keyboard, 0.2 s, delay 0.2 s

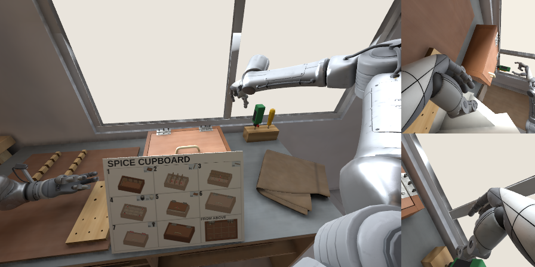R 198 339 755, 25 95 18, -51 -3 86, 46, tips 12 8 133, 16 94 135, 7 47 80, -11 43 71. L -402 456 373, 94 -32 -5, -28 -70 -66, 24, tips 15 -30 134, 26 -70 135, 6 -70 136, -11 -44 71. Base. Head -26 35. Camera 592, 0 58 82, 100 0 0

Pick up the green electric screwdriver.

R> d35 r1 w9 k2 e6 j5 L> x1
